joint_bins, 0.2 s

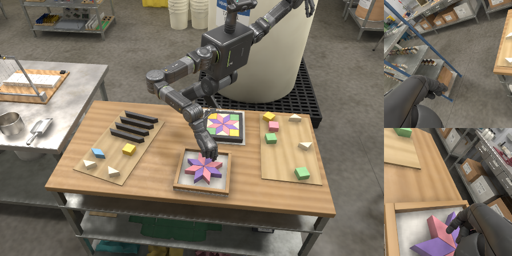R joints 81 92 -76 91 87 -54 5, 452 -573 78, 0 0 -100, 100 -9 0, 27, tips 15 17 124, 15 76 125, 6 44 73, -10 40 64, -21 39 57. L joints 163 62 -86 107 115 -115 51, 265 288 452, 0 0 -100, -100 0 0, 96, tips 15 12 123, 21 -106 124, 4 -106 125, -13 -107 122, -28 -104 102. Torso joints 241. Base. Camera 1071 -1228 1100, -54 48 -69, 67 74 -1

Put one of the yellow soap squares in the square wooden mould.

128 128 129 128 128 127 128 72 128 128 128 128 128 128 128 128 128 128 128 129 128 128 129 128 128 128 128 128 128 128 255 128 128 128 128 128 128 128 128 128 128 128 128 128 128 128 128 128 128 128
